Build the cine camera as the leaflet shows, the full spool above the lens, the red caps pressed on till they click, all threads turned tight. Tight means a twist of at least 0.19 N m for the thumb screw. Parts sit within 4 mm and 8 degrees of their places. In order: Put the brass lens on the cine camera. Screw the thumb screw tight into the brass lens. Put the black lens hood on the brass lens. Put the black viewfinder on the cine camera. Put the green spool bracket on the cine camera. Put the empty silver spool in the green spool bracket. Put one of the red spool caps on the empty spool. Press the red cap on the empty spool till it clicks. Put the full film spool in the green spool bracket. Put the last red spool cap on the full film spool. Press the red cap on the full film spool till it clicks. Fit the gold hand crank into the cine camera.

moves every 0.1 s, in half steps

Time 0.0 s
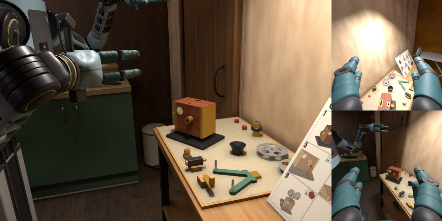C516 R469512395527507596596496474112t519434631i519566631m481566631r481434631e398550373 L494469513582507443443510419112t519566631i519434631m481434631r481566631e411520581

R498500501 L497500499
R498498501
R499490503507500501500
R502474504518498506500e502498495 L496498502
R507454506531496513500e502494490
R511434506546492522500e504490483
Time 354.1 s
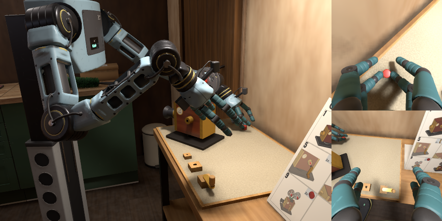C516 R533553423560577522535500406111t519437631i519563631m481563631r481436631e434550418 L582596522554576464444501417037t519527631i519474631m481485631r481515631e482536569

hold
L498492501498498501500
L498480501
L496456502501500497500e499498522
L494432500502500490500e494504537
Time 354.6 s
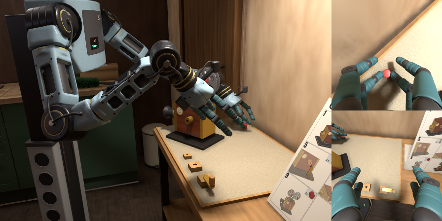C516 R533554423560577522535500406111t519437631i519563631m481563631r481436631e434550418 L582594522554576464445500417037t519527631i519474631m481485631r481515631e482536570

L487406501505502481500
L482386499505502470500
L477370497507502460500
L474360496508502453500
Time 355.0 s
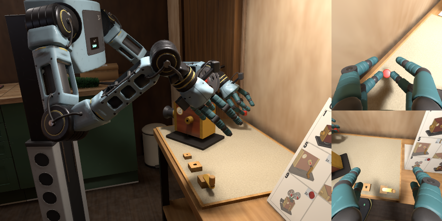C516 R533553423560577522535500406111t519437631i519563631m481563631r481436631e434550418 L580577522563569466445510417037t519527631i519474631m481485631r481515631e479538579

L474354494510504448500
L474354494512504445500
L474354494512504445500e479506533
L474354494512504445500e483502527
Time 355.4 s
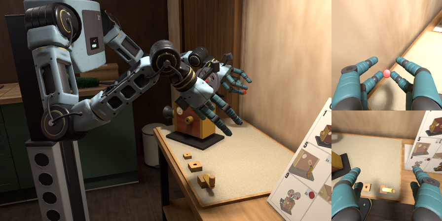C516 R533553423560577522535500406111t519437631i519563631m481563631r481436631e434550418 L577557521578554468448528419037t519527631i519474631m481485631r481515631e474541585

L474352494511504443500e490500522
L474354494511504443500e492500517
L469360494511502443500e492502512
L462368492512502445500
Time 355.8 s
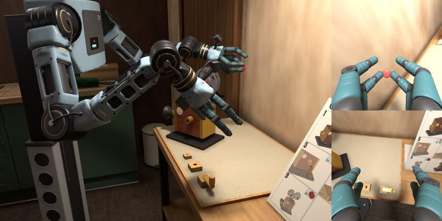C516 R533554423560577522535500406111t519437631i519563631m481563631r481436631e435550418 L573531520591527469459550423037t519527631i519474631m481485631r481515631e472540589

L447386488512500447500
L429408482513500449500
L407436474515494454500
L386460468517488463500e447542477
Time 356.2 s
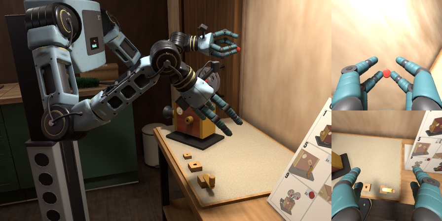C516 R533554423560577522535500406111t519437631i519563631m481563631r481436631e435550418 L563514517596504471475564428037t519527631i519474631m481485631r481515631e468543589

L371478463520482470500e441546464
L362490461520476474500e440546456
L357496459521474478500e438544446
L355500459522472480500e439540443
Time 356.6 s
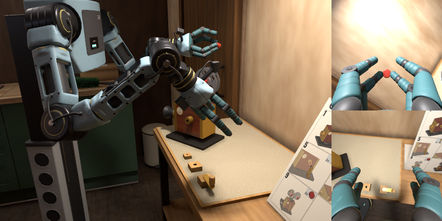C516 R533554423560577522535500406111t519437631i519563631m481563631r481436631e435550418 L542512511598492481493575434037t519527631i519474631m481485631r481515631e458551583

L357506460522470480500e441534442
L364518462522470480500e443528448
L377540465522470480500e447522457
L392564470522470480500
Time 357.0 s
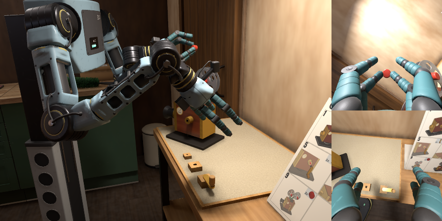C516 R533554423560577522535500406111t519437631i519563631m481563631r481436631e435550418 L521514505598483495511582444037t519527631i519474631m481485631r481515631e449555575

L411594475522470480500
L425616477524472479500
L441624484522474480500
L455618491521476483500
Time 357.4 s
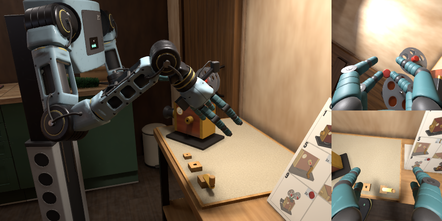C516 R533554423560577522535500406111t519437631i519563631m481563631r481436631e435550418 L508530501596472508529586457037t519527631i519474631m481485631r481515631e442557572

L476594504514480487500
L493568514511486491500
L506540519
L510518519504496498500
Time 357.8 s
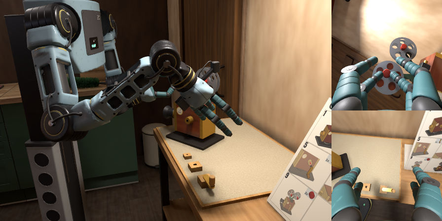C516 R533554423560577522535500406111t519437631i519563631m481563631r481436631e435550418 L506543502593465514538586467037t519527631i519474631m481485631r481515631e441558570

L509506516
hold
hold
hold
hold
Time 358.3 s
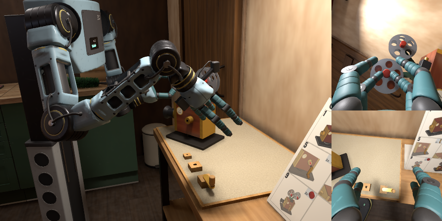C516 R533554423560577522535500406111t519437631i519563631m481563631r481436631e435550418 L507544504593465515538587467037t519527631i519474631m481485631r481515631e441558571

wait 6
L499500503
hold
hold
hold
L500500504500502500500
L500500506
L501498508498504501500
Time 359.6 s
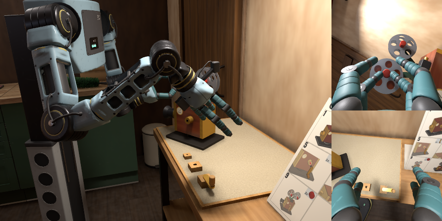C516 R533554423560577522535500406111t519437631i519563631m481563631r481436631e435550418 L507544504593465514537587467037t519527631i519474631m481485631r481515631e441558572

L502498510498506501500
L503498512498508501500
L503500512
L503500512500506500500
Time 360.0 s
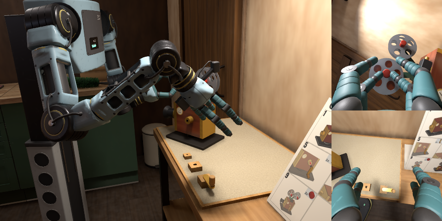C516 R533554423560577522535500406111t519437631i519563631m481563631r481436631e435550418 L508544506593466511536587465037t519527631i519474631m481485631r481515631e442557574

L505500513
L505498513
L507498512498502501500
L507498512498500501500
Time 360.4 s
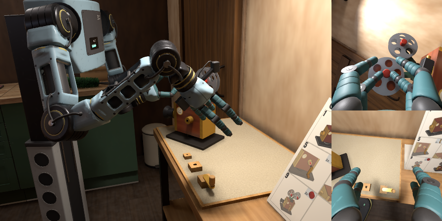C516 R533554423560577522535500406111t519437631i519563631m481563631r481436631e435550418 L509544507594466509535587464037t519527631i519474631m481485631r481515631e442557577

L507496512497500503500
L507496512495498504500
L508496509495498504500
L509496511493498505500
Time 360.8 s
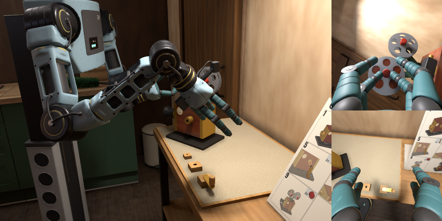C516 R533553423560577522535500406111t519437631i519563631m481563631r481436631e435550418 L510543509594468510534587463037t519527631i519474631m481485631r481515631e442557578

L508496509
L499500503500500500500
L495500498500500500500
hold
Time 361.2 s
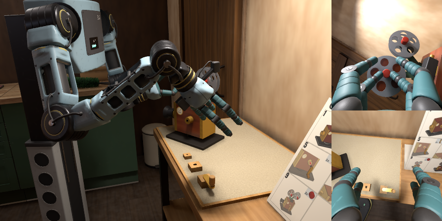C516 R533554423560577522535500406111t519437631i519563631m481563631r481436631e435550418 L511543509594469511533587462037t519527631i519474631m481485631r481515631e442557577

L496500500
hold
hold
L499500503498500501500m500511496r500490496
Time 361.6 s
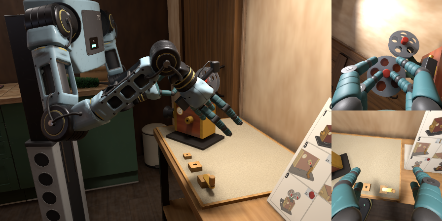C516 R533554423560577522535500406111t519437631i519563631m481563631r481436631e435550418 L511543509594469511533587462037t519527631i519474631m481485631r481515631e442557577

Lm500504499r500496499
Lt500501500i500499500m500499500r500501500
L498500501t500503500i500497500m500497500r500503500
L495500498t500501500i500499500
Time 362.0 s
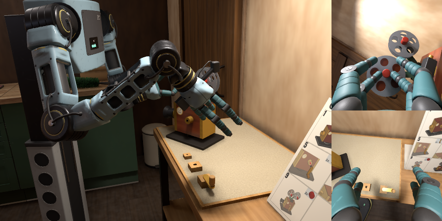C516 R533554423560577522535500406111t519437631i519563631m481563631r481436631e435550418 L511543509595470512532586461038t519527631i519473631m481483631r481517631e442557577

L488500492t500499500i500501500
L478498483r500501500
L470498476m500492500r500508500
L465498469
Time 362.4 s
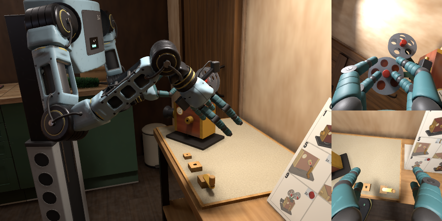C516 R533554423560577522535500406111t519437631i519563631m481563631r481436631e435550418 L508543506595470512532586462037t519527631i519474631m481481631r481519631e441557575

L463498468
L469498474
L477498482
L485498489
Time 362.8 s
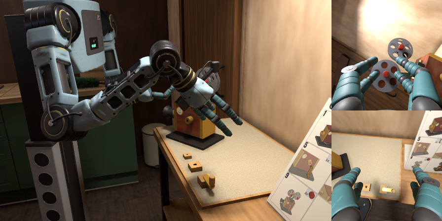C516 R533554423560577522535500406111t519437631i519563631m481563631r481436631e435550418 L503543501595470512532586461037t519527631i519474631m481474631r481526631e439558571

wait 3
L499500503
hold
R499494509498496501500t500512500i500489499m500489499r500513500 L498502505504500500500i500499500r500501500
R501486519496488502500m500489499 L492504508513500501500
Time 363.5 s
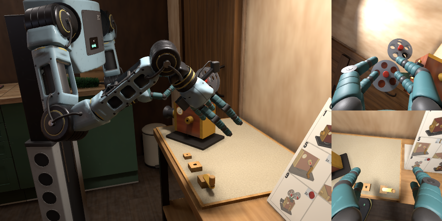C516 R533553423560577522535500406107t519439631i519562632m481562631r481438631e435550418 L503543501595470511532587462037t519527631i519474631m481474631r481526631e439558570

R507472536494476500500t500512500i500489500m500489500r500512500 L487510514525498502500
R512458554490464502500t500511500i500489500m500488500r500511500 L480516519540498503500
R517448571488452503500t500503501i500495501m500494501r500505501 L473520524551498502500
R519438581486444504500t500513500i500479500m500479500r500521500 L470524528560496503500
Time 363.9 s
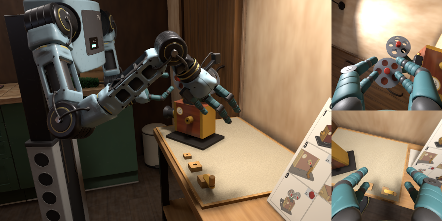C516 R535548430555579528550496414079t519453631i519548631m481548631r481453631e441547416 L500545503595469507531593479037t519527631i519473631m481474631r481526631e437558575

R520434587486438504500t500504500i500496500m500496500r500504500 L468526531564496503500
R521432591484436503500t500503499i500498499m500498499r500502499 L468528531567496504500
R521430591484436503500i500504499e593434489 L468526531569496503500
R522430593484436503500e591420483 L467526529568496502500
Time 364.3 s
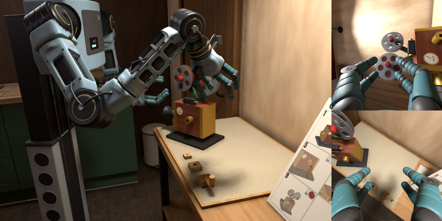C516 R538540442544582537573491433068t519458631i519542631m481542631r481459631e456540415 L496549507596471498529595509037t519527631i519473631m481474631r481526631e434556584

R519430592484438504500m500501500e588408482 L467526529566496502500
R519432592486438504500e586402492 L467528529566496502500
R515438591486438504500e582402504 L467528529567496504500
R509444594486436504500e575404514 L468526531569496503500
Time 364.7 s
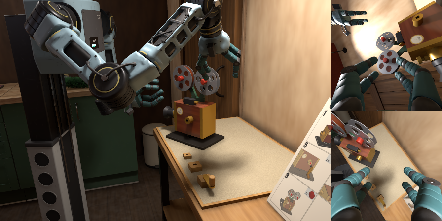C516 R541528459526587542594488467070t519457631i519543631m481543631r481457631e470525414 L491554511596475489527583548037t519527631i519473631m481474631r481526631e431553592

R497456597486436504500e566412522 L467526529569496503500
R486470599486436504500e555422527 L468526531567496504500
R474482602486438502500e548428532 L467526529567496504500
R464492604486438502500e541436535 L467526529566496502500
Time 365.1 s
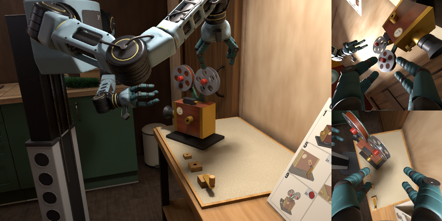C516 R540522475509591540599489503070t519457631i519543631m481543631r481457631e479512417 L486559516597483483524560576037t519527631i519473631m481474631r481526631e428550599

R457498605484438503500e539436542 L469526528568496502500
R453504605484436504500e537442552 L474526531568496502500
R453506605484436504500e535446561 L483526531567496504500
R453506605486438504500e532452571 L491526534567496504500
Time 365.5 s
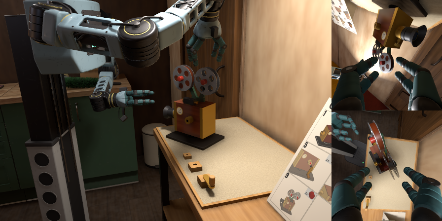C516 R533523491494594532592493537070t519457631i519543631m481543631r481457631e485502425 L481563521598492480521528594037t519527631i519473631m481474631r481526631e425546605

R454510602486442504500e530458581 L498526536567496504500
R455514593486446504500e521464576 L500526537569496503500
R461520577490456502500e517470567 L505528537569496503500
R470524556493468503500e510482550 L506528539569496503500
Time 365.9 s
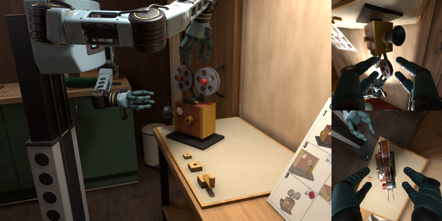C516 R526525506484596521577499564070t519457631i519543631m481543631r481457631e489495437 L482568527598502481519492598037t519527631i519473631m481474631r481526631e424543609

R478524535496480502500 L507528536567496504500
R486520519 L507526536567496504500
L508526535567496504500
L507526536569496503500e504488509
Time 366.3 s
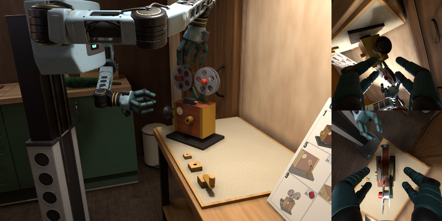C516 R523528511481597518571501571070t519457631i519543631m481543631r481457631e490495441 L483573533598510485518457589037t519527631i519473631m481474631r481526631e423540612

L507528536569496503500e505492507
L507526536569494503500e504494505
L507528536569494503500
L507528536569496503500
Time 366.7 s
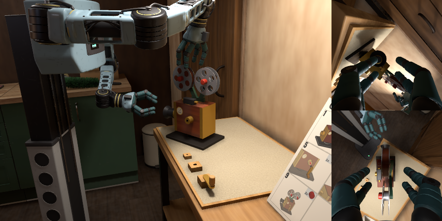C516 R523529511481597518571500571070t519457631i519543631m481543631r481457631e490495441 L485577539598516493517427567037t519527631i519473631m481474631r481526631e424539613

L507528536567496504500
L508526534567496504500
L512524528560496503500
L516520517554496503500
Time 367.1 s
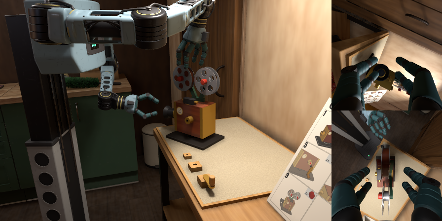C516 R523529511481597518571500571070t519457631i519543631m481543631r481457631e490495441 L486582545598520502518409537037t519527631i519473631m481474631r481526631e424539613

L519514503540498503500
L519508494527498502500
L515502489
L509500490
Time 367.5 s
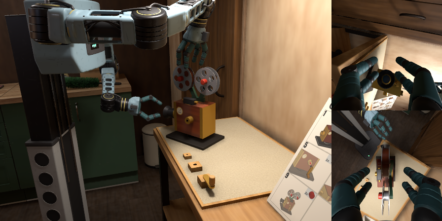C516 R523529511481597518571500571070t519457631i519543631m481543631r481457631e490495441 L489584546598520506518404519037t519527631i519473631m481474631r481526631e424542611

hold
R497500499
hold
hold
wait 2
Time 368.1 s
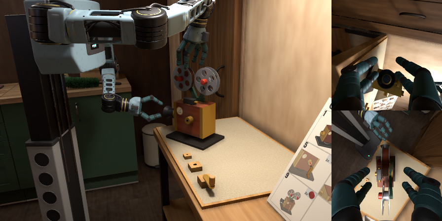C516 R523529511481597518571500571070t519457631i519543631m481543631r481457631e490495441 L490584545598520507519404519037t519527631i519473631m481474631r481526631e424542610

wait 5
L498500496
hold
hold
hold
L497498499
hold
R497502497t500503500i500496500m500496500r500504500 L498498496
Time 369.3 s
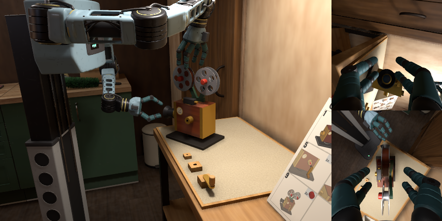C516 R523529511481597518571500571070t519457631i519543631m481543631r481457631e490495441 L490584545598520507519404519037t519527631i519473631m481474631r481526631e424542610

R493510499t500508500i500489500m500489500r500512500 L501498493
R490524498502498499500t500504500i500495500m500495500r500505500 L506498489502500499500
R487538499t500499500i500501500m500501500r500499500 L512498482
R485548500504498498500i500504500 L516498476
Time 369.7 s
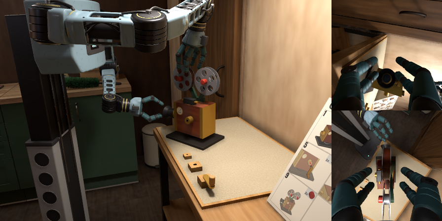C516 R522533511482597518570500571062t519461631i519538631m481538631r481462631e490497440 L491584543598520507518403518037t519527631i519473631m481474631r481526631e425543609

R484550503 L519498473
R484548503 L520496474
R487544505 L516496476
R489538505 L514496481
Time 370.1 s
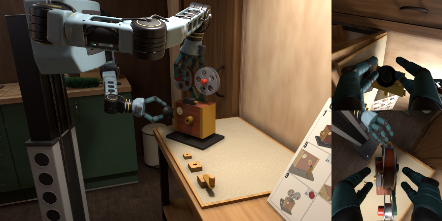C516 R520541512482596519570499571066t519459631i519540631m481541631r481460631e489502438 L494583539598520507518403518037t519527631i519473631m481474631r481526631e426546605

R493528505 L511496485
R494518502 L508496488
L505498491
L504498494
